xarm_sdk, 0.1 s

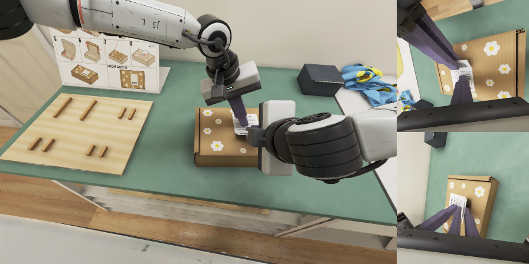R 435 -85 873, 64 9 -76, -75 -12 -65, 10. L 488 -67 859, 6 -42 -90, -14 89 -43, 0. Base. Head 9 53. Camera 143 12 1233, 60 10 -79, 16 -99 0
right.set_servo_cartesian([434.6, -84.7, 873.0, -139.6, -0.2, -81.3])
right.set_gripper_position(67)
left.set_servo_cartesian([487.5, -66.9, 858.9, -154.8, -0.1, -171.4])
left.set_gripper_position(0)
base.move(0.0, 0.0, 0.0)
head.move(9.1, 52.5)

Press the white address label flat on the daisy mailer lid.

right.set_servo_cartesian([433.6, -84.8, 873.6, -139.7, 0.1, -81.0])
left.set_servo_cartesian([488.5, -65.3, 851.5, -155.2, -0.1, -171.4])
